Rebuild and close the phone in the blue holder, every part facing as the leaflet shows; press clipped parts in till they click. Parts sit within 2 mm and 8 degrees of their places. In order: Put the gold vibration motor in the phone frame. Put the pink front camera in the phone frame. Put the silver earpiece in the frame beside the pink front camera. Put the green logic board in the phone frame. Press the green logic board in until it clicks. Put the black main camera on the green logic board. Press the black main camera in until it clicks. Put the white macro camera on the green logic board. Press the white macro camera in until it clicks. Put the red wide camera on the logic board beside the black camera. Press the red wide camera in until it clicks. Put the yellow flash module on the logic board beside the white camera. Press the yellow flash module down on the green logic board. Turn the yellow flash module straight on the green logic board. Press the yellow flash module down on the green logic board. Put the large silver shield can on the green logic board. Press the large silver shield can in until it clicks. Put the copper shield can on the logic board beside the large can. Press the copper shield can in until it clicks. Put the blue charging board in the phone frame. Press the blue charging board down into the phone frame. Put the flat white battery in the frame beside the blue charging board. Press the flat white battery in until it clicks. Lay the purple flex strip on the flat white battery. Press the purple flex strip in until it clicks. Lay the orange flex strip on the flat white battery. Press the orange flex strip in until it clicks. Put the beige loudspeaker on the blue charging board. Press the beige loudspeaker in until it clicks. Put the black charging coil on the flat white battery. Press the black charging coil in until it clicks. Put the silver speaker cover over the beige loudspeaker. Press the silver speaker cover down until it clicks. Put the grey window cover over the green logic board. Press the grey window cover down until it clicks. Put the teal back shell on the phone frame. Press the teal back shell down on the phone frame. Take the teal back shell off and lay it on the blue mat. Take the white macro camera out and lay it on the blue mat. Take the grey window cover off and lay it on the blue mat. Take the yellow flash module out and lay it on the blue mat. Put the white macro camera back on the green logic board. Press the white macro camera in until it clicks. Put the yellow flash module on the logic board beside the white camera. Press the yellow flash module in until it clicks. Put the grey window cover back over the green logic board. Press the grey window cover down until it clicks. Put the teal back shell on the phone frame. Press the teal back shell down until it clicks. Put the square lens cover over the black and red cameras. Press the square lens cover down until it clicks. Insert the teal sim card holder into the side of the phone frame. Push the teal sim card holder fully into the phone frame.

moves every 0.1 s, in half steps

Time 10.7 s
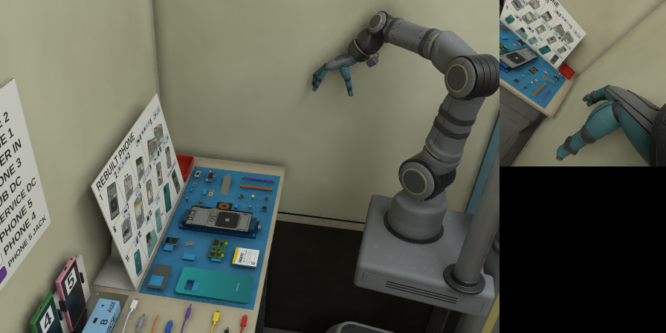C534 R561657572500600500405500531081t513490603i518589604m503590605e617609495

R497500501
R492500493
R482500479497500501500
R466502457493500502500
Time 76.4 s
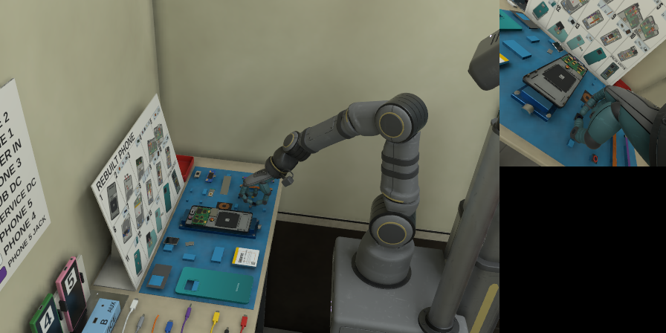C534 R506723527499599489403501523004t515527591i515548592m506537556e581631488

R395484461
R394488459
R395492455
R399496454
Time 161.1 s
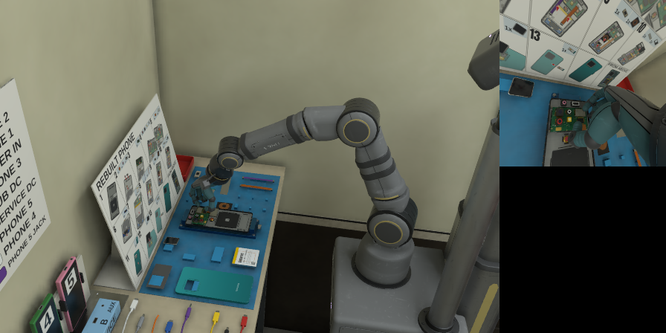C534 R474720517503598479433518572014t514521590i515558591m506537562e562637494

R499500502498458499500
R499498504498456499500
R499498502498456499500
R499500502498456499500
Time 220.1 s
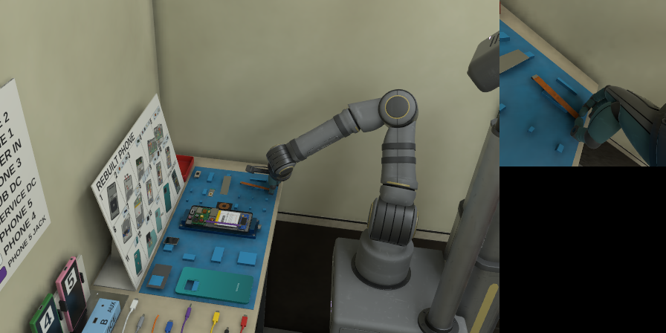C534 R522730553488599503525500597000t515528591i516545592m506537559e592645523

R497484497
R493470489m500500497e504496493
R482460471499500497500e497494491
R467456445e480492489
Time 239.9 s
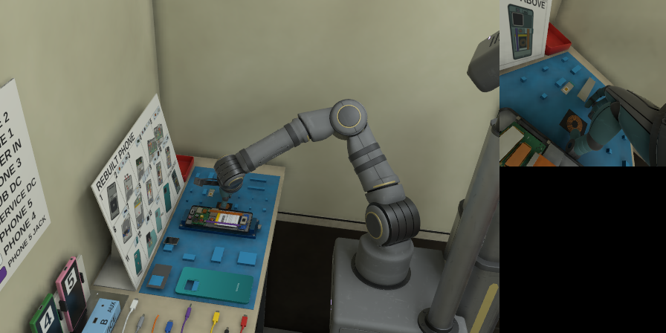C534 R487729537488599501517501598030t513510591i513569592m505537563e563653525

R498508499
R500504500
hold
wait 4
R500504500
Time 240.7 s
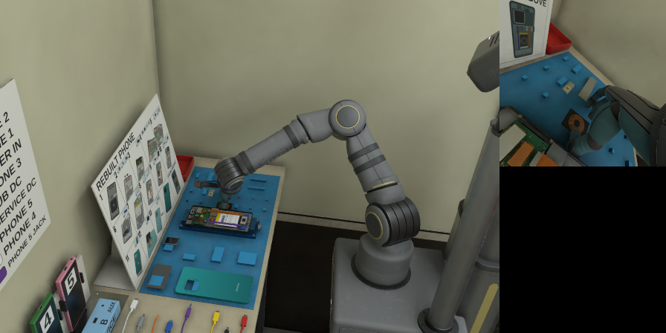C534 R487730537488599502517500598030t513510591i513569592m505537563e562654525

R502508501
R502510501
hold
R500504500
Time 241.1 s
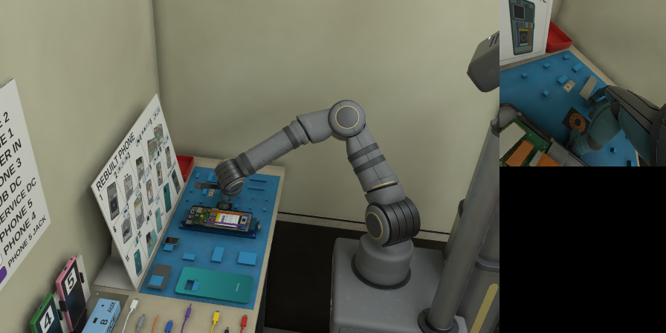C534 R488731537488599502517500598030t513510591i513569592m505537563e562654525

Rt500503500i500497500
Rt501506500i501495500
hold
Ri501495500
Ri500495500
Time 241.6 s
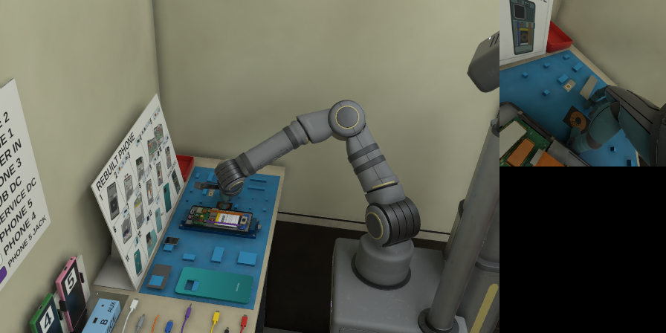C534 R488731536488599502517500598024t513514591i514564592m505537563e562654525

Rt500503500i500495500
Rt500499500i500499500
Rt500502499i501497499m500500498
Rm500500497
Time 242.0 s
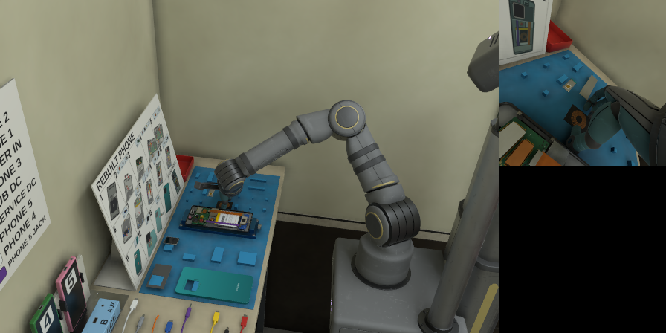C534 R488731537488599502517500598020t514516590i514560591m505537562e562654525

R498500499i500497499
R498498499t500503500i500497500m500500497
R500494500m500500497
R500492500t500503500
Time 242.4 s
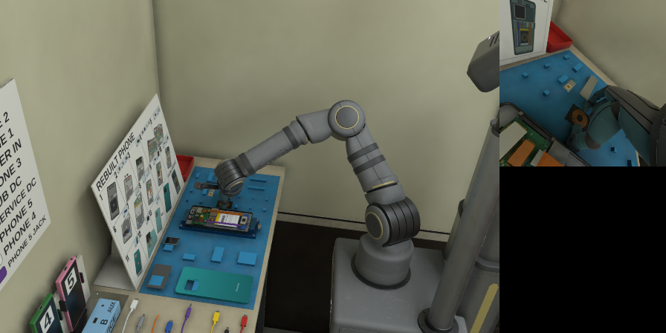C534 R488731536488599502517500598017t514518590i514558591m505537558e562654525

R500490500t500502500i500497500m500500498
R499490502
hold
hold
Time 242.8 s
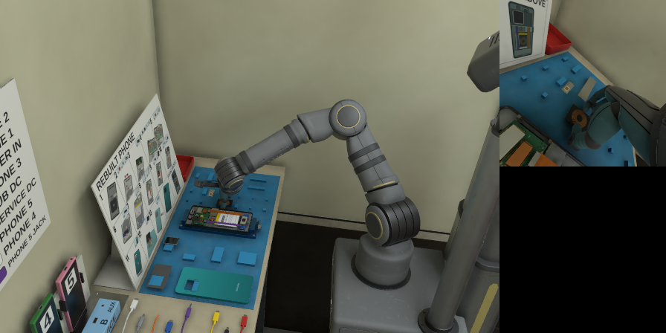C534 R488730537488599502517500598017t514518591i514558592m505537557e562653524

hold
R499484496t500500499i501498499m500500501
R502470488m500500502
R504454468e511482487
R506452443500502500500m500500502
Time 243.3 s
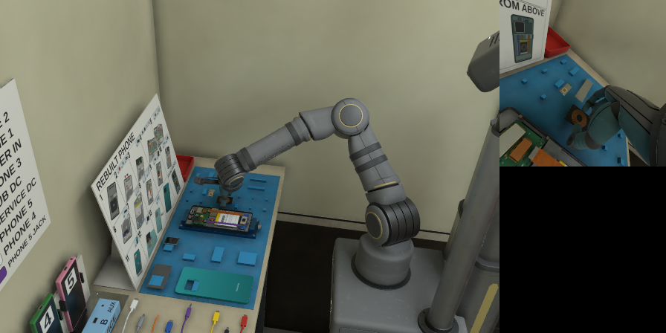C534 R488725534488599502517500598017t514518590i515558592m505537558e563651523

R508460423502504501500t500502500i500497499
R510474411501504503500m500500499
R508490416503502503500
R508500429502502501500
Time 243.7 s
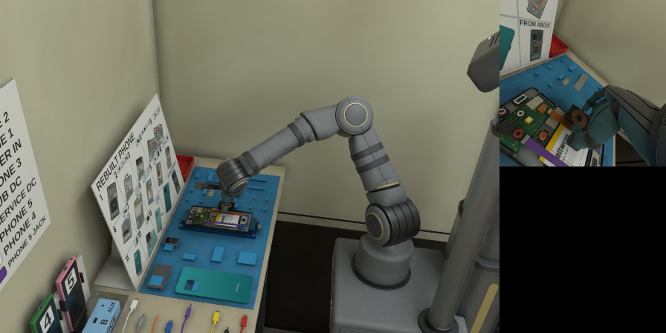C534 R489720522487599503519499598017t514518591i514558592m505537558e563648518

R505508453
R503510472500502500500
R500510487
R500508494t499501499i500498499m500500501
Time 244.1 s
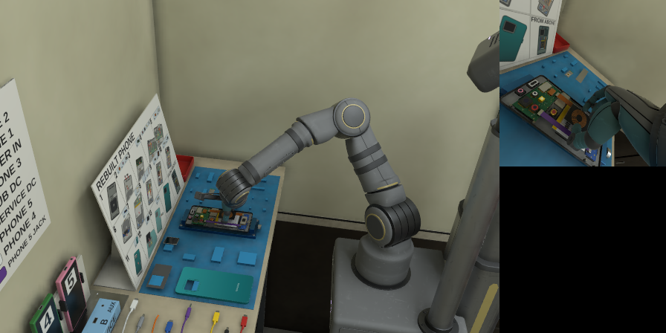C534 R490721513486599505520498598017t514518591i514558592m505537558e560648516

hold
Rm500500502
R500500500t500500499
Rt500501499
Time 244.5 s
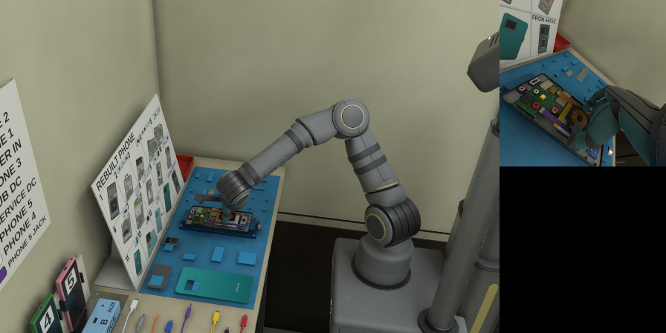C534 R490722513486599504520498598017t513518591i514558592m505537559e560648516

R500500500t500502499i501496499
Rm500500499
Rm500500498
hold
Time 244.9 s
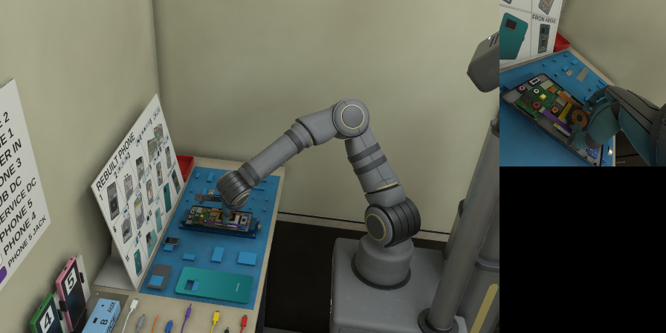C534 R490722513486599504520499598017t514519591i514558592m505537558e560648516

hold
R500502500t500501500i500497499
R500506500500502500500m500500501
R500508500
R500506500t500500499i500498499
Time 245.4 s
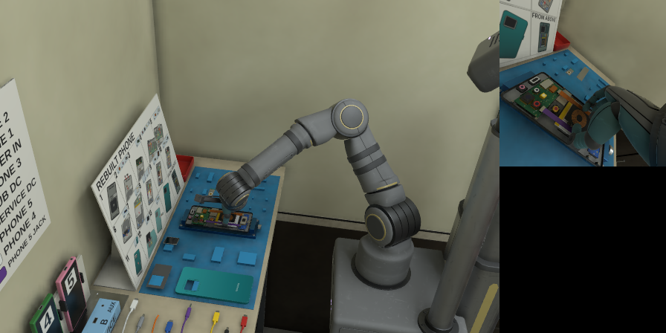C534 R490723513486599504521499598017t514518591i514558592m505537558e560648516

Rm500500501
Rm500500502
hold
Rt500502500i501496499m499500500
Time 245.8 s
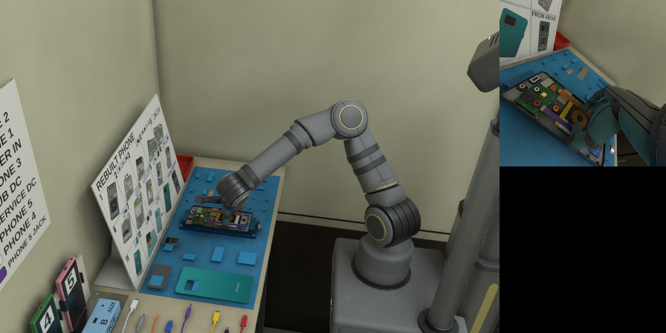C534 R490723513486599504521499598017t514518591i514558592m505537560e559648516

Rm500500498
Ri501497499
Rt500500499i500499500m501500500
Ri500501500m500500502
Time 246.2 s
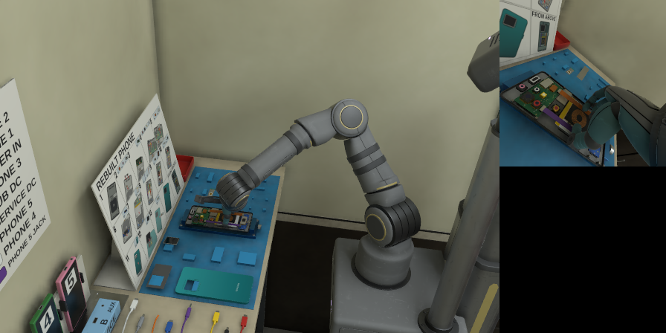C534 R490723513486599504521499598017t514518591i514558592m505537559e559648516

Rt500498500i499502500
Rt499497500i499503500
Ri499505499m500500501
Rt500499500m500500501
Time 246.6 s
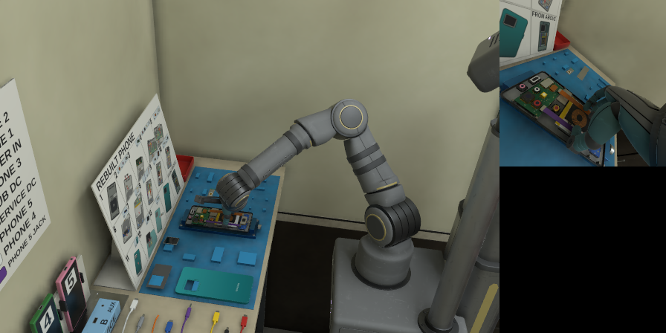C534 R490723513486599504521499598021t513516591i514561592m505537561e559648516

Rm500500501
Rm500500501
R500496500m500500501
R500492500t500503500i500497501
R499486497494500500500t501509500i501492501
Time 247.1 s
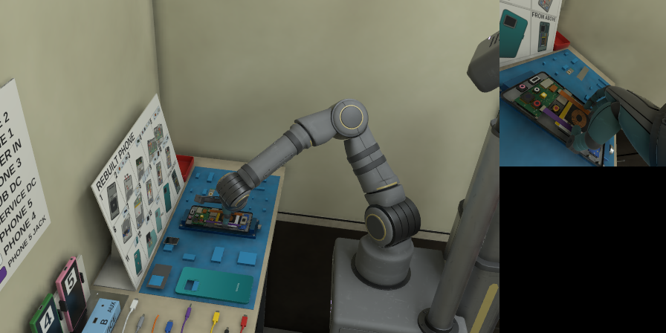C534 R490723513486599505521498598022t514516591i513563591m505537562e560648516

R498484493487498500500t500506500i500497500
R496486486480498502500t500503499i500498499m500500499e514502515
R497490484478498503500t500499500i500496500m500500501
R496494486480498502500t501500500
